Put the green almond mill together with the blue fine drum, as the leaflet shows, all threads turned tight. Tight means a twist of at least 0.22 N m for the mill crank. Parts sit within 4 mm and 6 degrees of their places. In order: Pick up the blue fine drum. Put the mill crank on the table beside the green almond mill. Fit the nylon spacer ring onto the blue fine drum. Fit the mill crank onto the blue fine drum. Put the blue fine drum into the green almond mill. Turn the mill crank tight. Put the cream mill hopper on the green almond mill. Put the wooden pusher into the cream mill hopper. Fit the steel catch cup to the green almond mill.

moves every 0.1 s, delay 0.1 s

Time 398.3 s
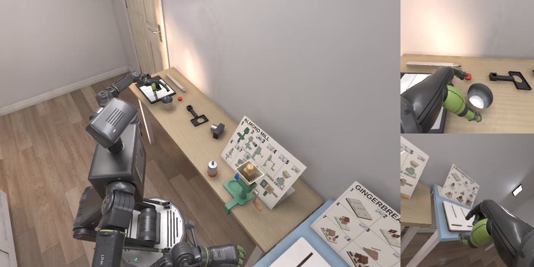C548 R529730309548588505588452506022t515521624i515573626m506543574r490541566l478539560e421720268 L431765579549577459436501423096t515509624i524397625m506397625r490460566l478461559e359723514

L513518489
L510514491
L507509494
L504505497
hold
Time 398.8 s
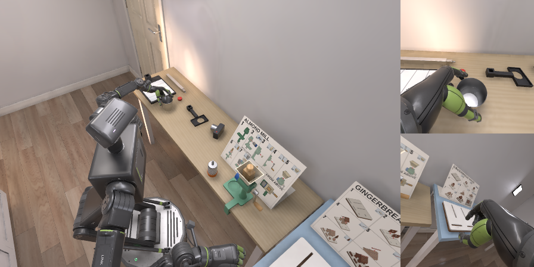C548 R529730309548588505588452506022t515521624i515573626m506543574r490541566l478539560e421720268 L437773575550577460436501423096t515509624i524397625m506397625r490460566l478461559e359726513

hold
hold
Lt500485500i500511500m500513500
hold
Lt500487500i500510499m500512500
Lt500499500i500501500m500505500
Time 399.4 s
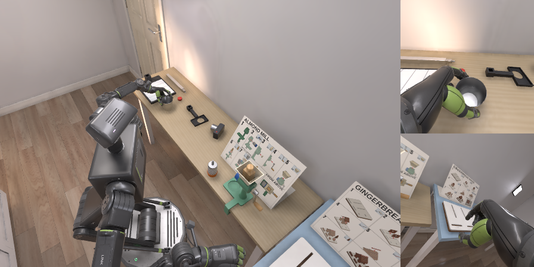C548 R529730309548588505588452506022t515521624i515573626m506543574r490541566l478539560e421720268 L437773575550577460436501423075t515497624i523406625m506408625r490460566l478461559e359726513

Lt500492500i500503500
Lt501477499i500509501m500508499r500500497l501499498
Lt502465496i499516500m500514498
Lt503463495i499518501m500517498r500500497l501499497
L502497500t503463494i499519500m500518497r500500497
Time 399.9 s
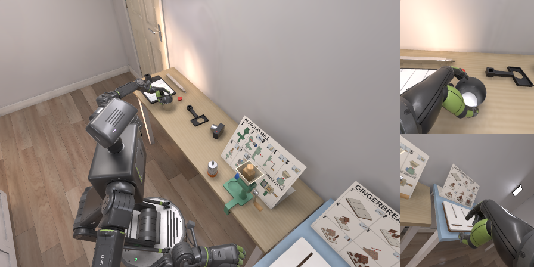C548 R529730309548588505588452506022t515521624i515573626m506543574r490541566l478539560e421720268 L437774575550577460436501423071t515495624i524408625m506410625r490460564l479460557e359726513

L502494500r500500497l500500498
L502486499r500500497l500500498
L502474499m499517498r500500497l500500498
L506461498499501500500
L513452497499503501500r500499497l500499498
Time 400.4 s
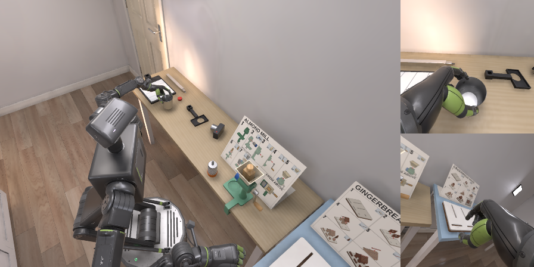C548 R529730309548588505588452506022t515521624i515573626m506543574r490541566l478539560e421720268 L437765575550577460436501423070t515495624i524408625m506410625r490460560l479460554e358721514

L520446496499504502500
L525444495499505503500
L529445493499506503500t503464494r500499499l500499498
L533447491499506503500
L537451488500506503500
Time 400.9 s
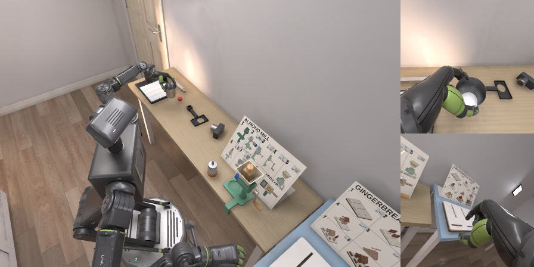C548 R529730309548588505588452506022t515521624i515573626m506543574r490541566l478539560e421720268 L449737572542579455430497429070t515495624i524408625m506411625r490459557l478459552e365707521

L541455484501507503500t502465495i498518500m500516498r500499499
L545462480501508503500
L548469475502508503500
L551476470504508503500
L552482466505508503500
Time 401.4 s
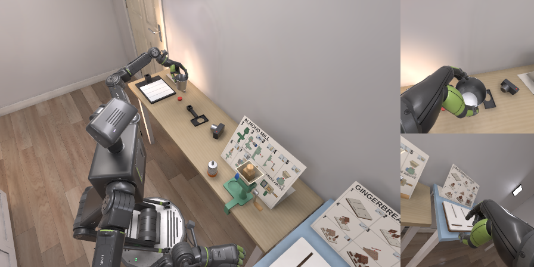C548 R529730309548588504588452506022t515521624i515573626m506543574r490541566l478539560e421720268 L472716562531582452421494439070t515495624i523408625m506411625r490458556l478458551e383702530

L550488462505508502500
L548492459505507501500
L546495457505507500500
L545497454505507500500
L542498452506506500500
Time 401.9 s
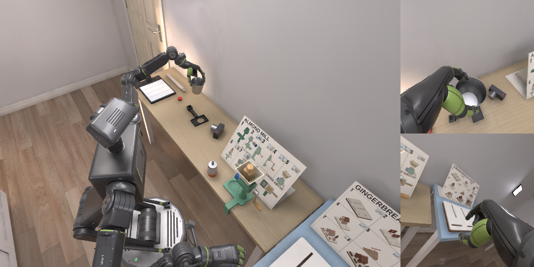C548 R529730309547588504588452506022t515521624i515573626m506543574r490541566l478539560e421720268 L497712541521588457413497450070t515495624i523408625m506411625r490458556l478458551e403705535

L539498450506505499500
L535497448505505497500
L532497446504505497500e537507498
L530497444503505497500e539505496
L528497444503505497500e540503493
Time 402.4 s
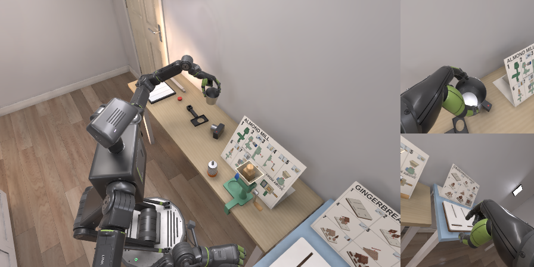C548 R530730309547588504588452506022t515521624i515573626m506543574r490541566l478539560e421720268 L517711513520591463409504459070t515495624i523408625m506411625r490458556l478458551e425710534

L525497443502505497500
L522497442501504497500
L519499442500504497500
L516500441499504496500
L513504441498504497500
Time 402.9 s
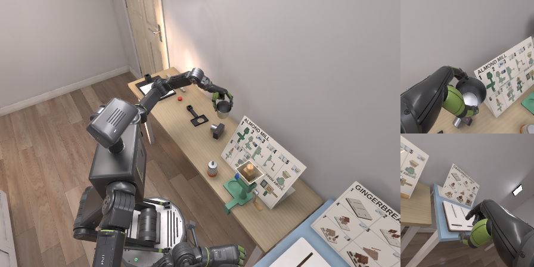C548 R530731308547588505588452506022t515521624i515573626m506543574r490541566l478539560e421720268 L530711482522591464406510467070t515495624i523408625m506411625r490458556l478458551e446712527

L511510440497503497500
L508516444495502497500e525508484
L505523446494502498500
L503531451493501499500
L501539457493500500500
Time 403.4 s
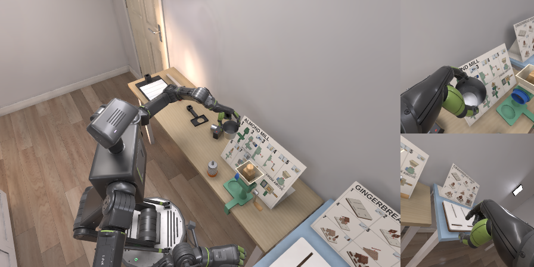C548 R530731308547588505588452506022t515521624i515573626m506543574r490541566l478539560e421720268 L536719450525586456405512470070t515495624i523408625m506411625r490458556l478458551e460718517

L499545463493500501500
L498551468492500501500
L497553474493499501500
L496555479494498502500e496530491
L497550484494498502500e494526493
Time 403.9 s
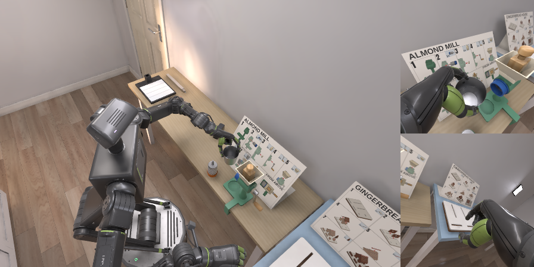C548 R530731308547588505588452506022t515521624i515573626m506543574r490541566l478539560e421720268 L536746432523580445405506468070t515495624i523408625m506411625r490458556l478458551e462735511

L497545487495499502500e493525493
L497537491496499501500e493521494
L497524494497499500500
L498514497
L499506499
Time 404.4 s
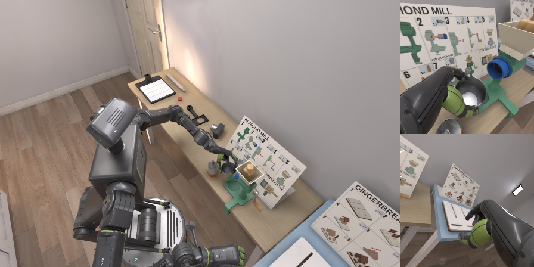C548 R530731308547588505588452506022t515521624i515573626m506543574r490541566l478539560e421720268 L535766425523577440406501466070t515495624i523408625m506411625r490458556l478458551e459745508

L499502500500500501500t501464494r499499500
hold
hold
hold
hold
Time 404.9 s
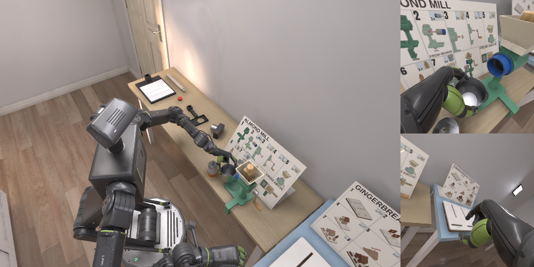C548 R530731308547588505588452506022t515521624i515573626m506543574r490541566l478539560e421720268 L535768425522577440406500466070t514495624i523408625m506410625r490457556l478458551e459745508

L498498502
L497498502t503465495
L497498502
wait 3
L500499502
hold
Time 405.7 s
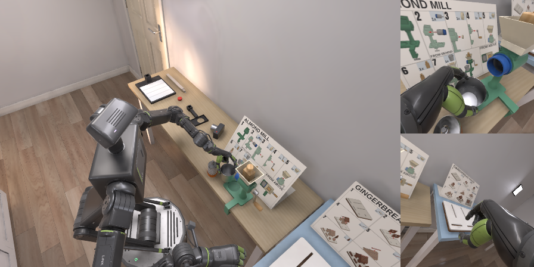C548 R530731308547588505588452506022t515521624i515573626m506543574r490541566l478539560e421720268 L535767425522577440406500466070t514495624i523408625m506410625r490457556l478458551e459745508

L502498500500500501500
L505497496501500501500
L510498489
L513500483
L514501481
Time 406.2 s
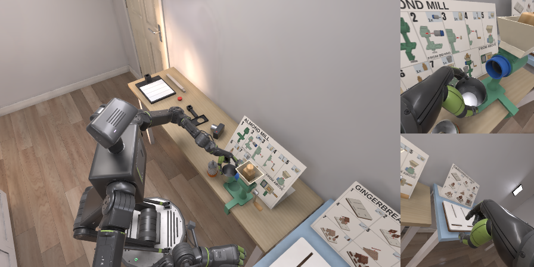C548 R530731308547588505588452506022t515521624i515573626m506543574r490541566l478539560e421720268 L538767422521578441406499466070t514495624i523408625m506410625r490457556l478458551e463745503

L513501481
L509503485
L505505491
L502506497t504465494
L500506500
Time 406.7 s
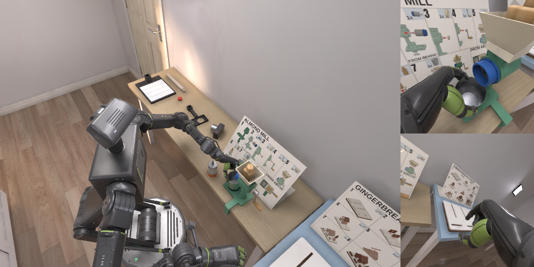C548 R530731308547588505588452506022t515521624i515573626m506543574r490541566l478539560e421720268 L544770414521578441406499466070t514495624i523408625m506410625r490457556l478458551e468747496

L499505501
L499502500
L499500500
Lt502466495
Lt502467495i499517500
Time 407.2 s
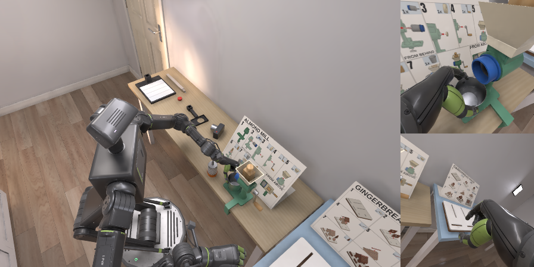C548 R530731308547588505588452506022t515521624i515573626m506543574r490541566l478539560e421720268 L544772414521578441406499466070t515495624i523408625m506411625r490457556l478458551e467748496

Lm501515498
Lt501475498i499513500m501511499
Lt500492500i500504500m500504500
Lt500501500i500499500m499499500
Lt500503500i500497500m499497500
Lt500504500i500495500m500495500
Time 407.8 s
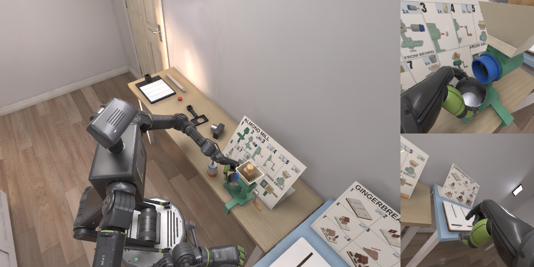C548 R530731308547588505588452506022t515521624i515573626m506543574r490541566l478539560e421720268 L544772414521578441406499466075t515498624i523406625m506409625r490457556l478458551e467748496

Lt501515499i500489500m500486500r500502503l500501504
Lt500512499i500492500m501490500r500501503l500501503
Lt500506500i500497500m500495500r500502507l501502506
Li500502501r500500504l501500503
L499498503t500498501m500501500r500500504l500500503
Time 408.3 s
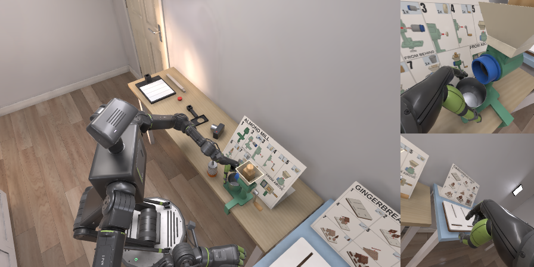C548 R530731308547588505588452506022t515521624i515573626m506543574r490541566l478539560e421720268 L544772414521578441406499466096t515510624i523398625m506398625r490459562l478460556e467748496

L498494505r500500502l500500502e501494504
L496487510t500499500r500500502
L494480515
L492473521r500500501l501500501
L491468525r500501501
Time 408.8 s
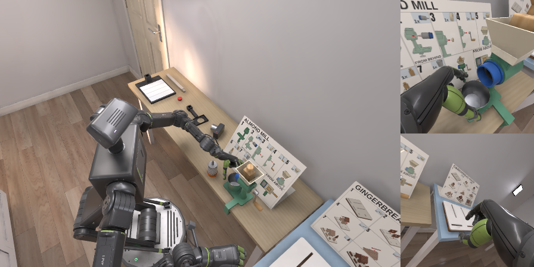C548 R530731308547588505588452506022t515521624i515573626m506543574r490541566l478539560e421720268 L542764420521578441406499465094t515508624i524398626m506398625r490459565l478460558e466744502

L491468524
L492473521r500501501l500501501
L495479516
L496486511
L497492506e499492505
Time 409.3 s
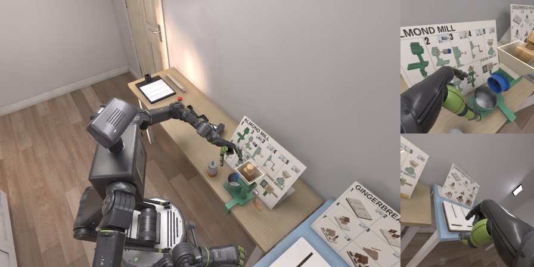C548 R530731308547588505588452506022t515521624i515573626m506543574r490541566l478539560e421720268 L539751430521578441406499466095t515508624i524398626m506398625r490460566l478461560e462737510

L498496503
hold
hold
hold
hold
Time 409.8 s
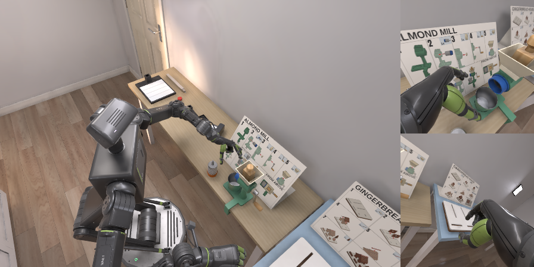C548 R530731308547588505588452506022t515521624i515573626m506543574r490541566l478539560e421720268 L538750430521578441406499466095t515508624i524398626m506398625r490460566l478461560e462735510

hold
hold
hold
hold
hold
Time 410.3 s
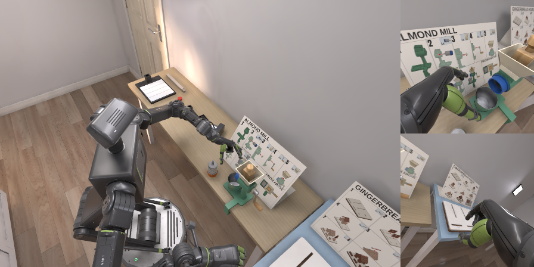C548 R530731308547588505588452506022t515521624i515573626m506543574r490541566l478539560e421720268 L538750430521578441406499466095t515508624i524398626m506398625r490460566l478461560e462735510

done
